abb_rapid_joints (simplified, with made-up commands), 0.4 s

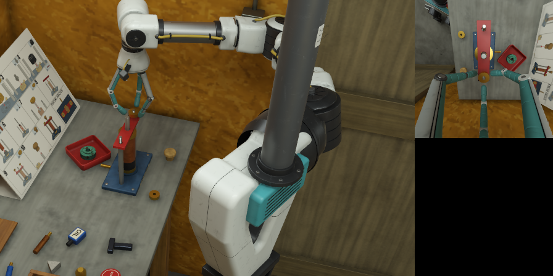R joints 75 52 -77 102 81 -93 50, 585 -286 1009, 0 0 -100, 100 -2 0, 38, tips 0 -25 200, 22 12 200, -22 13 199. Torso joints 465. Base. Camera -365 636 2078, 45 -60 -66, -76 -65 8
MoveAbsJ [74.8,52.0,-77.2,102.4,80.6,-92.7,50.5], v10, fine, tool0;
g_MoveTo 38.1;
Set_thumb [0.0,-25.5,199.7];
Set_index [22.2,12.4,199.7];
Set_middle [-22.0,12.8,199.3];
Set_torso [465.2];
Set_base [0.0,0.0,0.0];

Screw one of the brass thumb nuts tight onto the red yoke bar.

MoveAbsJ [76.6,52.3,-79.7,102.3,81.7,-91.4,-5.8], v30, fine, tool0;
g_MoveTo 37.9;
Set_thumb [0.0,-25.6,199.7];
Set_index [22.4,12.4,199.7];
Set_middle [-22.2,12.8,199.2];
Set_base [0.0,0.1,0.0];
